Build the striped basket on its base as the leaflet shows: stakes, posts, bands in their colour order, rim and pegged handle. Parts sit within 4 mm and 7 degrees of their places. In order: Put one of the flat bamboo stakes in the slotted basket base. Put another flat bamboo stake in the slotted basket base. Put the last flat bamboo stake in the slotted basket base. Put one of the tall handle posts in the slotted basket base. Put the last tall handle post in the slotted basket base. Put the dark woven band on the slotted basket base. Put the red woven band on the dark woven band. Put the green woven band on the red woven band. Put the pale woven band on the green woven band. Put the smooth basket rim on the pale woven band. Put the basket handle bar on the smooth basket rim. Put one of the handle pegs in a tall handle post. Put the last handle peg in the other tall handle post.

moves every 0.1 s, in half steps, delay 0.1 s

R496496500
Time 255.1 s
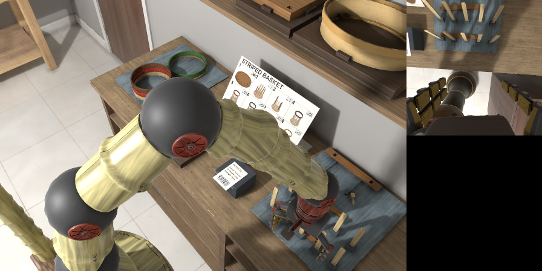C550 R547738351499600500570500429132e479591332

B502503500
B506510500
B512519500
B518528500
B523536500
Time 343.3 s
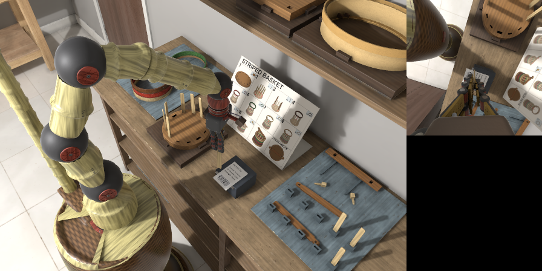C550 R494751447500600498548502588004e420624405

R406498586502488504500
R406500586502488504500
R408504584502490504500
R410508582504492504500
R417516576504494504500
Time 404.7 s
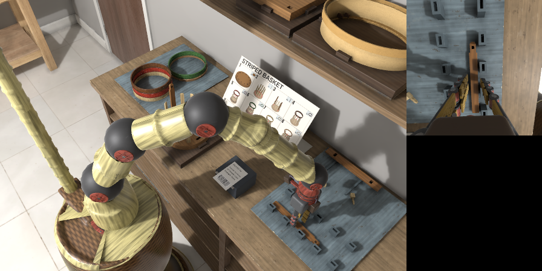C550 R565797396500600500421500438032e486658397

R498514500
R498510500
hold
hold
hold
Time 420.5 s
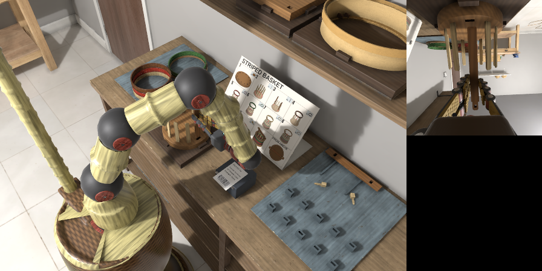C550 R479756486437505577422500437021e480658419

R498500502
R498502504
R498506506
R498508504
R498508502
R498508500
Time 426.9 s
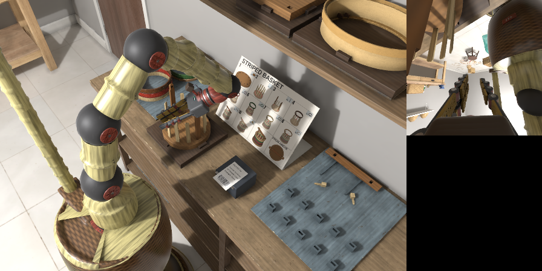C550 R445746473415551484519501402030e450638433

R450500540511442477500
R458508550513444477500
R467514562515444479500
R471516567515444481500
R473520571519444485500
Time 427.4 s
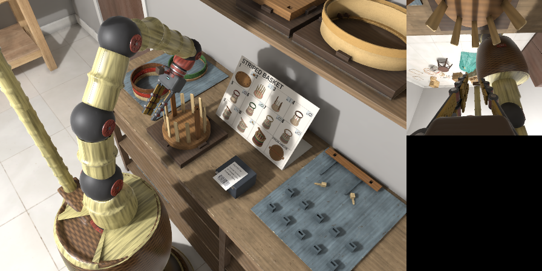C550 R434749486447570452568501427030e433636444

R475522573526446489500
R475520573528446491500
R475520571526444491500
R473520573526444491500
R473520575528444493500
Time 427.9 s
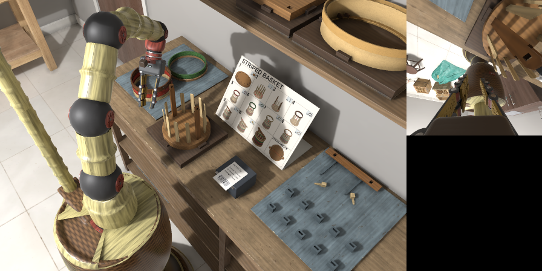C550 R427755507483585449596503472030e421639455

R475520575528444495500
R475520577528444499500
R474522579528444505500
R472522583526444509500
R472524583525444511500
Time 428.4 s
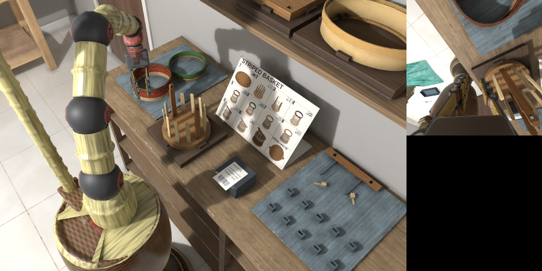C550 R419762530505595469597503526030e411642460

R472524583525444513500
R472522581527444515500
R472522581527446515500
R470532579523452513500
R467544574519460511500
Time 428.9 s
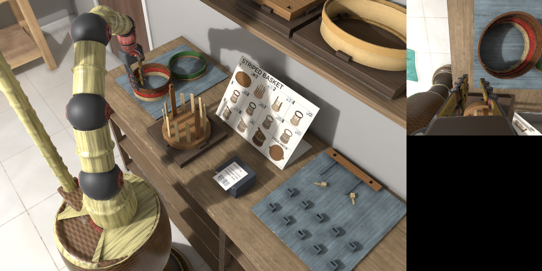C550 R409770555503600494567502574030e407648469

R472544549512476507500
R483534525
R494514504
R500502496502500500500
hold
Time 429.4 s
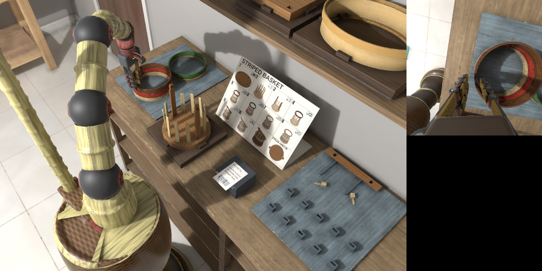C550 R405778563500600499559500581030e405653474

R502498496
hold
hold
R502496496
R504494494
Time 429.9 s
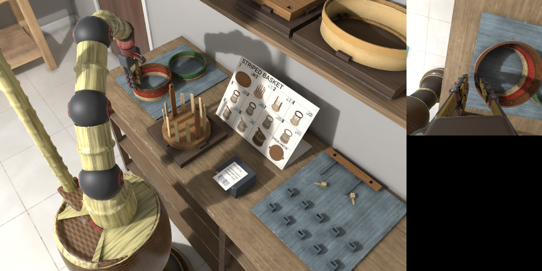C550 R405779563500600500559500581030e406653474

hold
hold
hold
R498506502
R496516504
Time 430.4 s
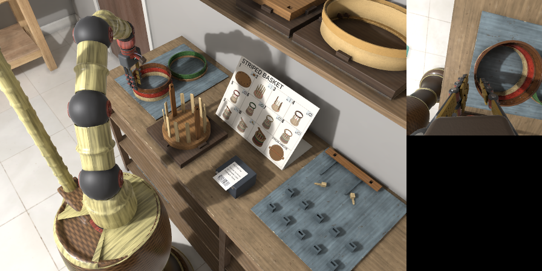C550 R405778563500600500559500581030e406653474

R496526502
R498528500
R500524500
R500518498502500500470
R500510496
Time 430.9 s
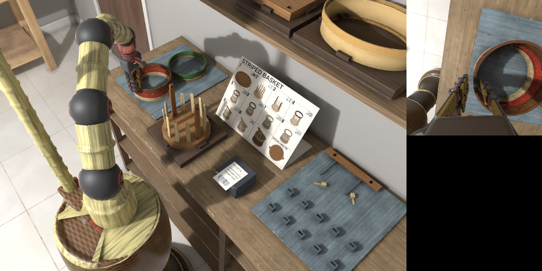C550 R405786564500600499559500581030e405657477

hold
hold
hold
hold
hold
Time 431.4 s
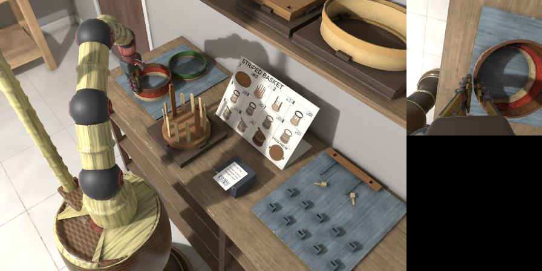C550 R405787564500600500559500581008e405658477

hold
hold
hold
R500494498
R500484498
R500468498
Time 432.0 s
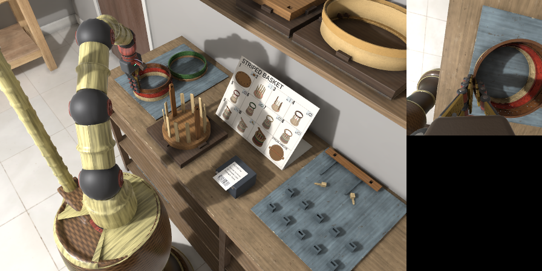C550 R405787564500600500559500581005e405658477

R502440496
R504418490
R511398475
R518394455
R525394441
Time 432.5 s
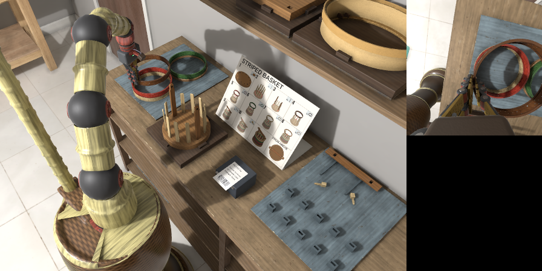C550 R406768561500600501559499581005e407645466

R531402431
R533406424
R536410420
R540422416
R548438408
